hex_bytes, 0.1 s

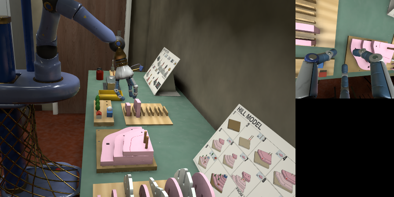R -50 445 1151, 30 94 -16, -19 -11 -98, 47, tips 0 -31 147, 27 16 147, -27 16 147. Base. Camera 617, 3 36 93, 100 -9 0

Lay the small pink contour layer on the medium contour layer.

80774980D7D57A8738AB9800800800800800800800800800800800800
